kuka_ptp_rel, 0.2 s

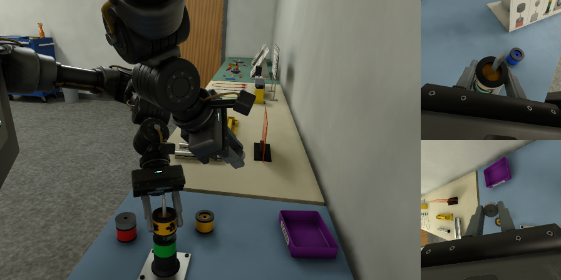R joints 134 17 -126 130 -47 -25 -134, 539 -99 297, 67 23 -71, -27 -81 -52, 26. L joints 75 29 -93 119 -35 -9 -104, 416 -41 129, -2 -79 -61, -100 2 0, 49. Torso joints 747. Base. Camera 312 -558 528, 33 87 -37, 94 -34 4

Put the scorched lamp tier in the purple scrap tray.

R: PTP_REL {A1 -0.06, A2 -0.03, A3 0.00, A4 -0.13, A5 0.03, A6 0.06, A7 -0.09}
R: GRIP(0.0)
L: PTP_REL {A1 3.78, A2 0.22, A3 2.07, A4 2.35, A5 -2.39, A6 1.22, A7 5.18}
L: GRIP(38.9)
